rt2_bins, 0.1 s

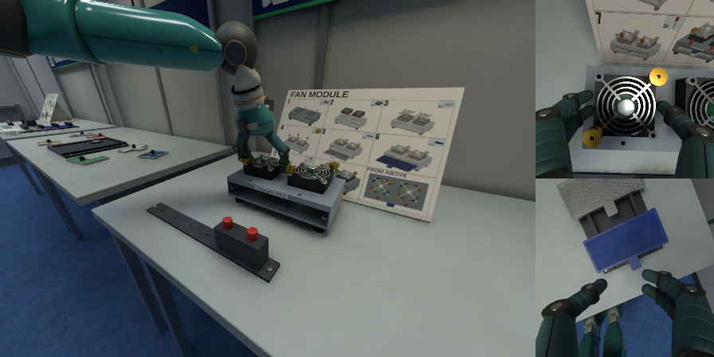R 367 -337 194, 25 -9 -96, -36 -93 -1, 47, tips 0 -33 145, 12 31 146, -12 31 146. L 538 276 96, 35 0 -94, -1 -100 0, 87, tips 0 54 146, 12 -51 146, -12 -50 146. Base. Head 32 25. Camera 186 49 250, 77 48 -42, 53 -85 0

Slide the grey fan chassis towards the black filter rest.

0 128 128 128 128 128 128 158 128 128 128 128 128 128 128 128 128 128 128 128 128 128 128 94 128 127 127 128 129 128 128 130 128 128 128 128 128 128
